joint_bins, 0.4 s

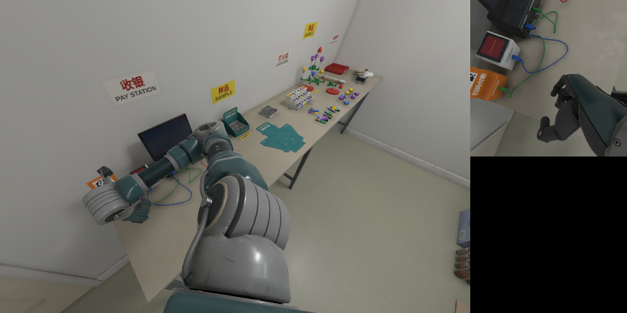R joints 39 63 -57 123 -134 95 17, 465 -264 990, 66 15 -74, -51 -63 -58, 28, tips 16 17 107, 16 77 108, 6 43 74, -10 40 66, -21 39 59. Torso joints 824. Base. Head -83 48. Camera 62 -84 1544, 8 -67 -74, -99 -12 0

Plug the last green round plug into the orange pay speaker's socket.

done
